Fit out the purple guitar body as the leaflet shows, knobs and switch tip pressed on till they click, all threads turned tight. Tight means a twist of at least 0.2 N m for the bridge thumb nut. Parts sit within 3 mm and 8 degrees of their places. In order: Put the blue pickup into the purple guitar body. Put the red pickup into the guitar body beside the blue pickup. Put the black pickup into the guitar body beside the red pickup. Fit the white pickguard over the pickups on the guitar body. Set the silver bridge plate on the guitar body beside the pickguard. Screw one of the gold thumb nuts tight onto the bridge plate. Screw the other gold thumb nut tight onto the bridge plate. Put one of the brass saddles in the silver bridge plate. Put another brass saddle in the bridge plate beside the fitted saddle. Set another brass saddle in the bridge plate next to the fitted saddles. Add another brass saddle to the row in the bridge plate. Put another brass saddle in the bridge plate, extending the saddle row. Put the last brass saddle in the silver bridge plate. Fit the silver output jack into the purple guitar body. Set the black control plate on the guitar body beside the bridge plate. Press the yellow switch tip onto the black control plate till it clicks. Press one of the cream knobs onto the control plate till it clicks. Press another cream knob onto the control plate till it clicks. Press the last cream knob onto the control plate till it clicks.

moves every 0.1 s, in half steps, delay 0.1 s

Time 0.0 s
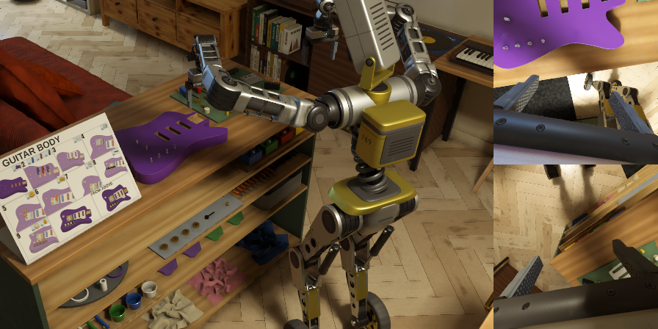C536 R575726723500600500411500455110e646684729 L475744666500600500589500545110e492694596

hold
B500500503
B500500510
B500500520
L499500498 B500500531
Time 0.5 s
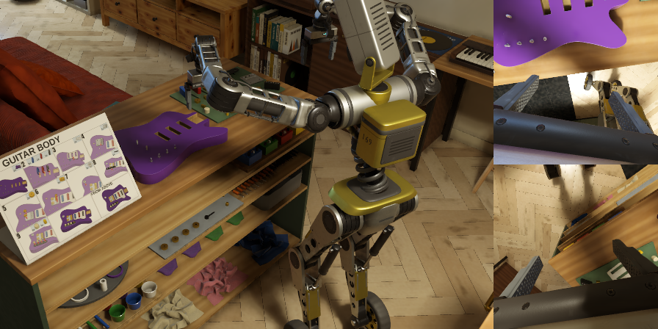C536 R573726722500600500412500453110e645684730 L474744663500600500588500547110e493694594

R499500498 B500500541
B500500549
L501500497 B500500556
R499500498 B500500563
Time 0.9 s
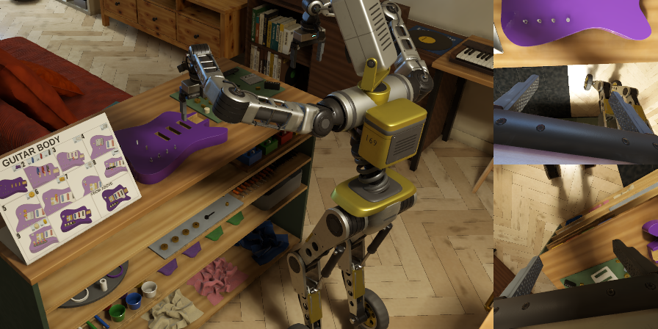C536 R561726716500600500419500442110e633684733 L471744644500600500581500558110e498694580

B500500569
L499500498 B500500574
R498500501 B500500577
B500500578
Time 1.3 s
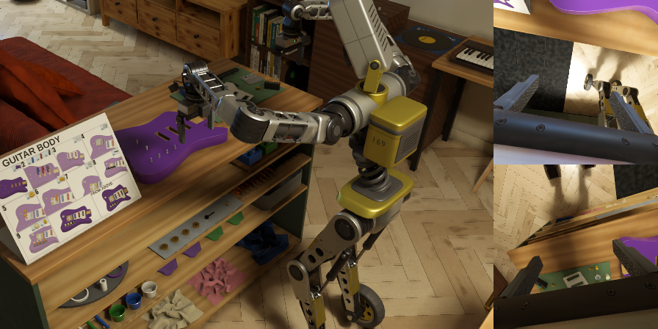C536 R544726702500600500433500426110e611684734 L471744612500600500567500574110e511695556

R500500500 B500500578
B500500577
B500500575
B500500571
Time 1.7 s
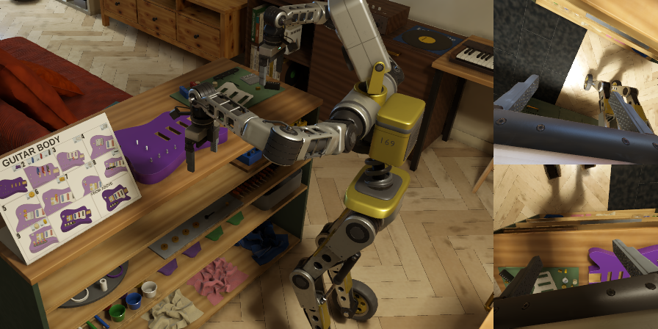C536 R529727683500600500453500412110e586684730 L480744579500600500547500588110e531695534

B500500566
B500500560
B500500552
L500500502 B500500544
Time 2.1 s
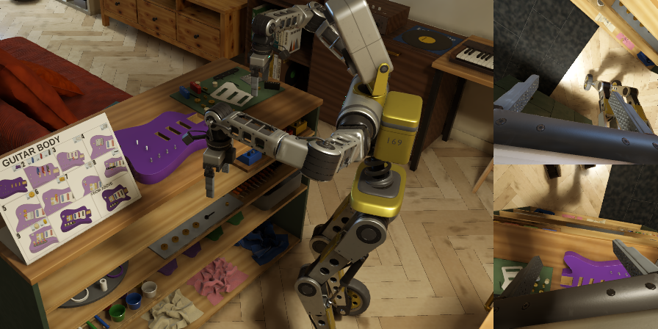C536 R520726665500600500471500404110e565684722 L492744553500600500529500596110e553695519

B500500535
R502500502 B500500525
L500500502 B500500515
L497500503 B501500506
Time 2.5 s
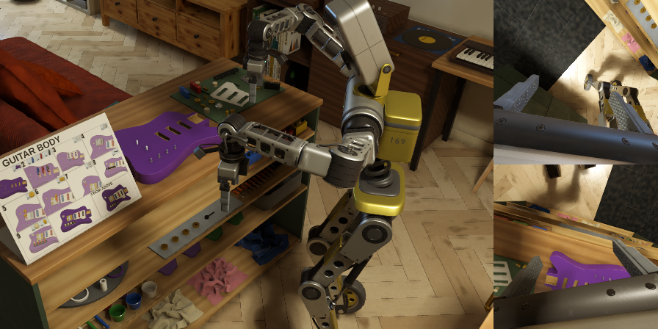C536 R517726656500600500480500402110e556684716 L500744542500600500519500598110e565694513

R500500502 B509500501
B523500499
B538500500
B549500500
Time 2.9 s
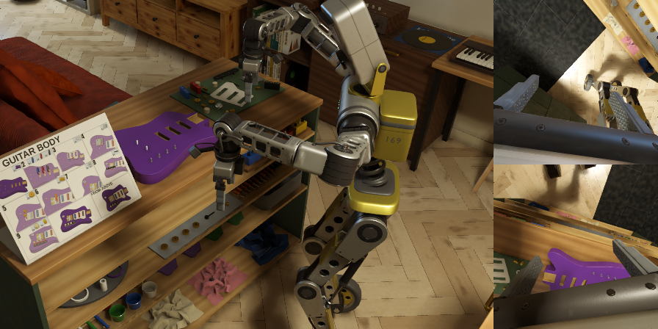C536 R511726657500600500481500402110e550684717 L494743543499600500519500598110e562694513

L498502500 B555500500
B557500500
B554500501
B546500501
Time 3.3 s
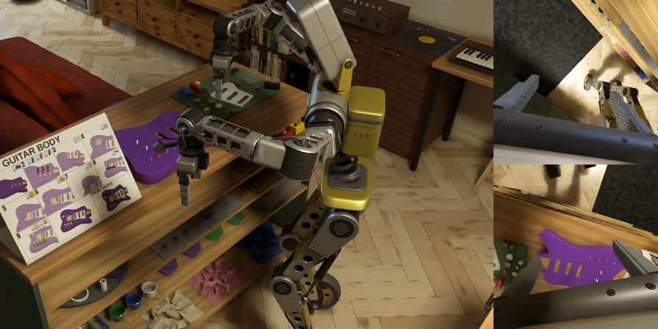C536 R486726662500600500481500402110e528684721 L470744547500600500519500598110e539694518

B534500500
B519500500
hold
B499500501
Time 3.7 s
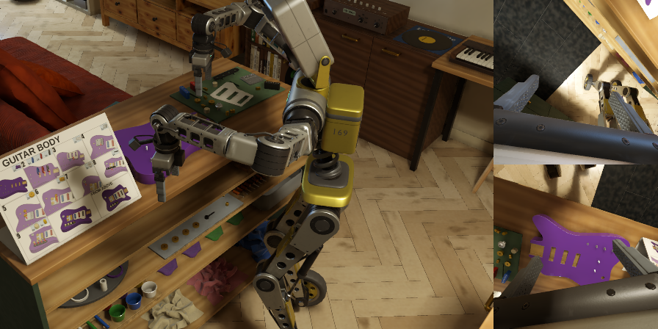C536 R473727664500600500481500402110e512684724 L457744550500600500519500598110e524694521

B498500503
B500500506
B501500508
B501500509
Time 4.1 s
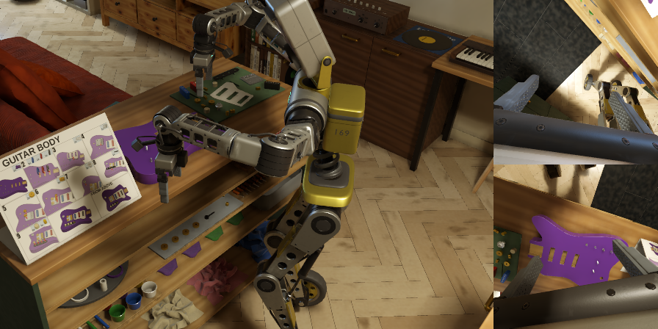C536 R474726663500600500482500402110e511684723 L459744548500600500517500598110e525694520

B500500511
B500500512
B500500514
B500500515
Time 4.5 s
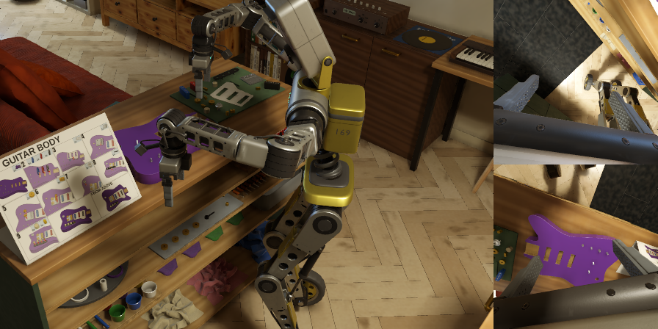C536 R473726659500600500486500401110e509684721 L462744544500600500514500599110e529694519

B500500516
B500500516
B500500516
B500500517
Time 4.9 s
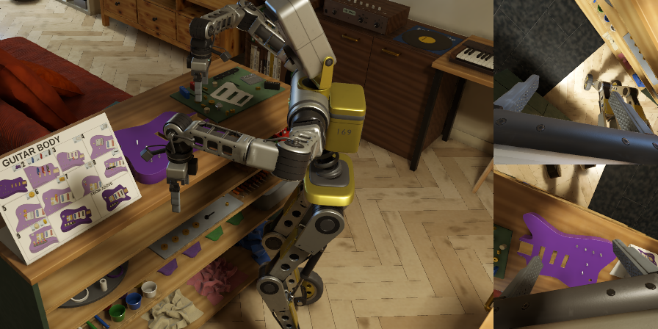C536 R472726654500600500490500400110e505684718 L467744539500600500509500600110e535694517

B500500517
B500500517
B500500516
B500500515
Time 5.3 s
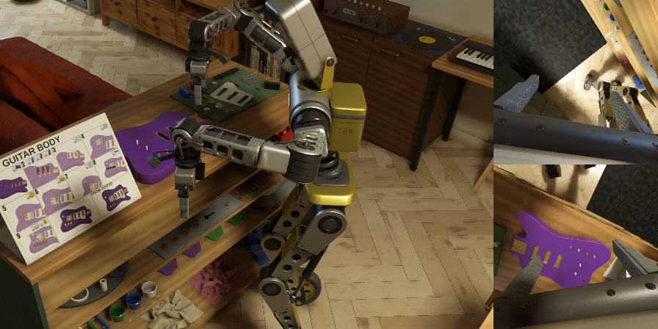C536 R471726649500600500496500400110e501684715 L472744534500600500504500600110e541694515

B500500514
B500500513
B500500512
B500500510
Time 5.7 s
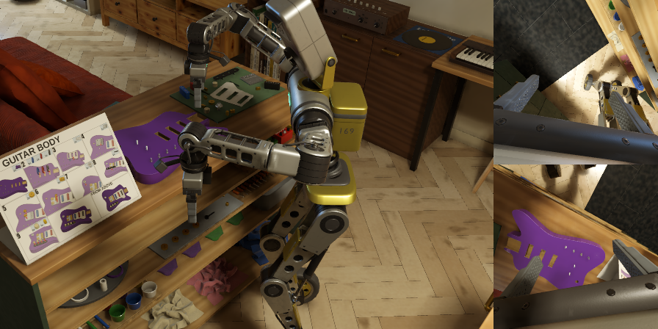C536 R471726645500600500500500400110e497684711 L477744530500600500500500600110e547694514

B500500508
B500500506
B500500505
hold
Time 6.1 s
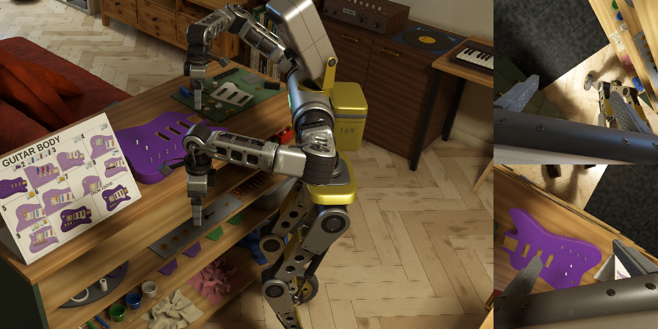C536 R471726642500600500502500400110e495684709 L479744527500600500497500600110e550694513

hold
B500500500
B500500501
B500500502
B500500503
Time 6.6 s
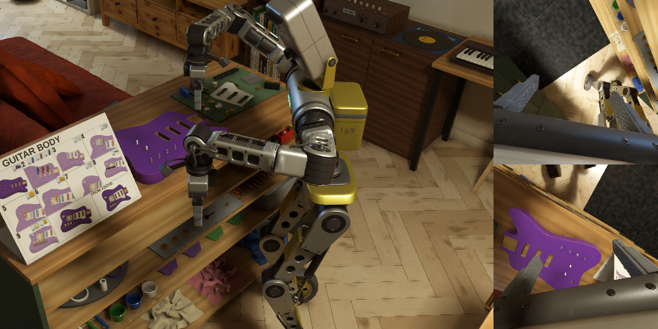C536 R471726642500600500503500400110e495684709 L480744527500600500497500600110e551694513

B500500503
B500500503
B500500504
B500500505
